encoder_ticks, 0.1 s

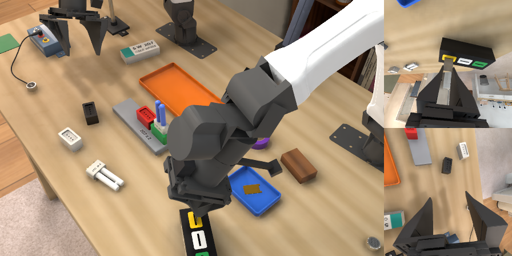R joints -23 -4 119 48 64 73, 377 -310 918, 41 30 -86, 91 -9 40, 75. L joints 18 18 95 39 82 -15, 463 158 879, 40 -28 -88, 56 83 0, 20. Camera 726 409 1473, -47 -49 -73, -72 70 0
1790,1999,3400,2599,2775,2877,75,2249,2252,3133,2490,2980,1882,20

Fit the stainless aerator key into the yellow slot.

1790,1998,3400,2599,2775,2877,75,2249,2252,3138,2478,2980,1882,10
